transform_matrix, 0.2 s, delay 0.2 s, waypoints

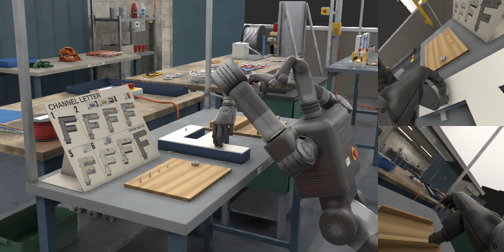R 480 -397 160, 60 -23 -77, 72 -26 64, 86, tips 15 -4 124, 21 98 125, 4 97 125, -13 98 122, -27 94 107. L 432 60 47, 0 0 -100, 12 -99 0, 22, tips 16 -26 125, 24 -63 126, 6 -64 126, -10 -40 66, -22 -39 59. Base. Camera -293 1635 566, 46 -85 -25, -88 -48 1
right matrix: 0.347 0.720 0.601 0.480 0.938 -0.264 -0.225 -0.397 -0.003 0.642 -0.767 0.160; gripper: 0.086; thumb: 0.015 -0.004 0.124; index: 0.021 0.098 0.125; middle: 0.004 0.097 0.125; ring: -0.013 0.098 0.122; little: -0.027 0.094 0.107
left matrix: 0.993 0.115 0.000 0.432 0.115 -0.993 0.000 0.060 0.000 0.000 -1.000 0.047; gripper: 0.022; thumb: 0.016 -0.026 0.125; index: 0.024 -0.063 0.126; middle: 0.006 -0.064 0.126; ring: -0.010 -0.040 0.066; little: -0.022 -0.039 0.059
base: 0.000 0.000 0.000

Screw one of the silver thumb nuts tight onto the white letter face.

right matrix: 0.347 0.720 0.602 0.480 0.938 -0.267 -0.221 -0.397 0.001 0.641 -0.768 0.160; thumb: 0.015 -0.003 0.124; middle: 0.004 0.096 0.125; ring: -0.013 0.097 0.122; little: -0.027 0.097 0.106
left matrix: 0.978 -0.210 0.001 0.433 -0.210 -0.978 0.002 0.060 0.000 -0.002 -1.000 0.046; gripper: 0.004; thumb: 0.016 -0.044 0.119; index: 0.023 -0.055 0.123; middle: 0.006 -0.057 0.122; ring: -0.010 -0.040 0.063; little: -0.021 -0.039 0.056
